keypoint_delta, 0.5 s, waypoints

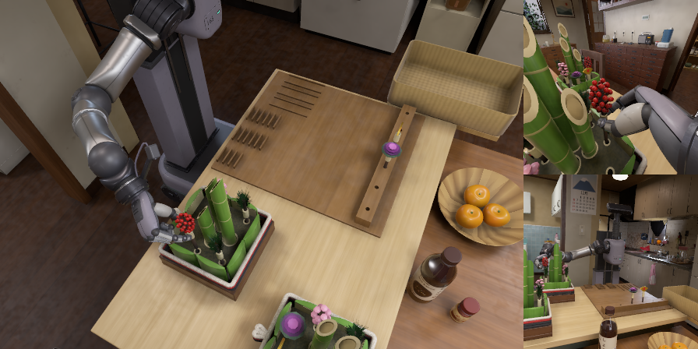R -174 686 332, 77 64 -4, -4 -1 -100, 2, tips 13 29 104, 13 48 105, 5 38 53, -9 35 47. Base. Camera 851, -4 83 56, 100 4 0

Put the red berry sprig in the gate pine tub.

R500510499500499494501499503t501508497i502492497m500500500r500500500 B500500500
